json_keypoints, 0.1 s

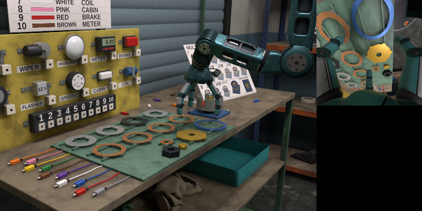R 379 46 92, 2 6 -100, -71 70 2, 131, tips 0 -74 153, 64 37 153, -64 37 152. Base. Camera -205 1055 414, 57 -78 -26, -80 -60 1
{"arm": {"points": [376.4, 39.4, 211.3, 433.0, -6.5, 89.8, 325.3, 99.1, 93.4], "thumb": [0.0, -74.1, 152.6], "index": [63.5, 36.7, 152.6], "middle": [-63.8, 36.8, 152.3]}, "base": [0.0, 0.0, 0.000]}

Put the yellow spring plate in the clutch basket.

{"arm": {"points": [362.2, 86.7, 199.0, 423.9, 52.3, 76.1, 303.3, 142.9, 83.0], "thumb": [0.0, -74.3, 152.5], "index": [63.7, 37.1, 152.5], "middle": [-63.7, 37.1, 153.0]}}
